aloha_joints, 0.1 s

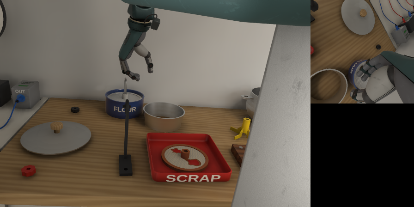R joints -5 54 109 4 -72, 532 14 173, 7 -57 -82, 31 79 -53, 30, tips 15 24 124, 24 70 125, 7 69 125. Torso joints 901. Camera -205 274 384, 86 -36 -37, -36 -93 9
[-0.089, 0.941, 1.894, 0.061, -1.265, 0.31, 0.015, 0.024, 0.124, 0.024, 0.070, 0.125, 0.007, 0.069, 0.125, 0.901]

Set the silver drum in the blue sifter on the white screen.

[-0.093, 0.963, 1.903, 0.119, -1.519, 0.31, 0.015, 0.024, 0.124, 0.024, 0.070, 0.125, 0.007, 0.069, 0.125, 0.901]
